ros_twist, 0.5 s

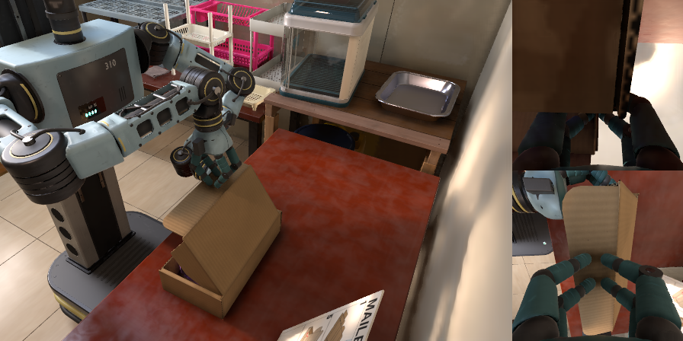R 458 -8 826, 11 1 -99, 99 1 11, 11, tips 19 -15 128, 19 12 127, -19 12 127, -19 -11 127. L 491 97 723, 100 2 -6, -2 100 -1, 0, tips 19 6 130, 19 -6 130, -19 -8 130, -19 4 131. Base. Camera 845 -536 1352, -38 69 -61, 87 50 2

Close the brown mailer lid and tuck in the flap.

right_twist: {linear: {x: 0.000, y: -0.001, z: 0.002}, angular: {x: 0.01, y: 0.00, z: 0.00}}
right_gripper: {position: 0.051}
right_thumb: {thumb_x: 0.000, thumb_y: -0.017, thumb_z: 0.001}
right_index: {index_x: 0.000, index_y: 0.005, index_z: -0.001}
right_middle: {middle_x: 0.000, middle_y: 0.005, middle_z: -0.001}
right_ring: {ring_x: 0.000, ring_y: -0.003, ring_z: 0.000}
left_twist: {linear: {x: -0.001, y: -0.001, z: 0.001}, angular: {x: 0.00, y: 0.00, z: 0.00}}
left_gripper: {position: 0.000}
left_thumb: {thumb_x: 0.000, thumb_y: 0.000, thumb_z: 0.000}
left_index: {index_x: 0.000, index_y: 0.000, index_z: 0.000}
left_middle: {middle_x: 0.000, middle_y: 0.000, middle_z: 0.000}
left_ring: {ring_x: 0.000, ring_y: 0.000, ring_z: 0.000}
cmd_vel: {linear: {x: 0.000, y: 0.000}, angular: {z: 0.000}}
